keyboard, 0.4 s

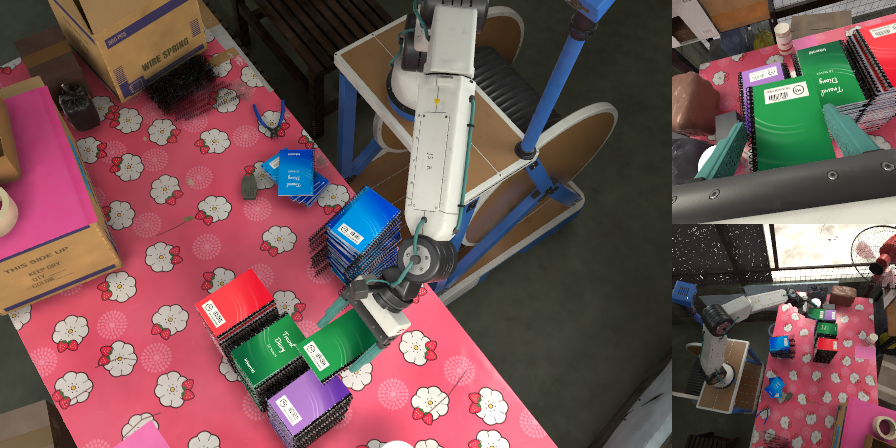R 26 1226 381, -62 66 -43, -57 0 82, 86. Camera 1546, 1 89 45, 100 -2 0

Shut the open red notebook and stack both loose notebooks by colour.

> a10 f1 s1 x10
